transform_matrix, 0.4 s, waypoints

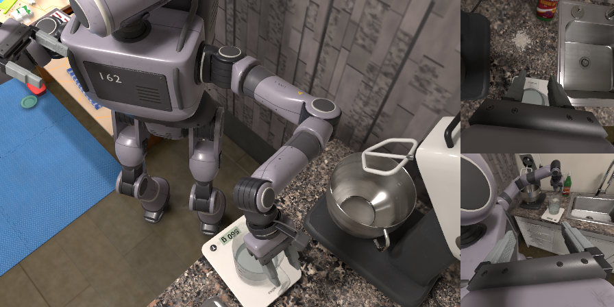R 265 -99 395, 12 92 -37, 99 -10 6, 94. L 533 482 200, 33 41 -85, 78 -63 0, 45. Camera 803 432 1061, -52 -12 -85, -23 97 0
right matrix: -0.021 0.993 0.118 0.265 0.371 -0.102 0.923 -0.099 0.929 0.063 -0.366 0.395; gripper: 0.094
left matrix: 0.537 0.775 0.333 0.533 0.658 -0.632 0.410 0.482 0.528 -0.001 -0.849 0.200; gripper: 0.045

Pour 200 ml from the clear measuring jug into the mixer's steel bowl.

right matrix: -0.021 0.993 0.117 0.265 0.371 -0.101 0.923 -0.099 0.928 0.063 -0.366 0.395
left matrix: 0.557 0.760 0.334 0.543 0.654 -0.649 0.388 0.493 0.513 0.002 -0.859 0.158; gripper: 0.023
